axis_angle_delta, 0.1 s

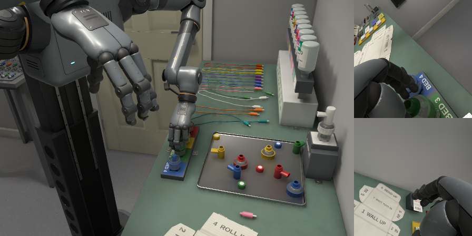R 516 -254 507, 0 0 -100, 100 0 0, 96, tips 17 -13 122, 29 106 123, 6 107 125, -18 107 121. L 300 159 81, 0 1 -100, -33 94 1, 53, tips 17 -12 124, 27 -81 125, 6 -81 125, -13 -41 66. Base. Camera 851 -529 729, -53 66 -53, 79 61 -4

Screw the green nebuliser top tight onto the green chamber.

right position: 0.0 0.0 0.0; rotation: -0.32 -0.90 -0.29 0.1
left position: 0.0 -0.1 0.1; rotation: -0.01 -0.03 1.00 17.5; gripper: 5.3; thumb: 0.0 0.0 0.0; index: 0.0 0.0 0.0; middle: 0.0 0.0 0.0; ring: 0.0 0.0 0.0
base: 0.0 0.0 0.0
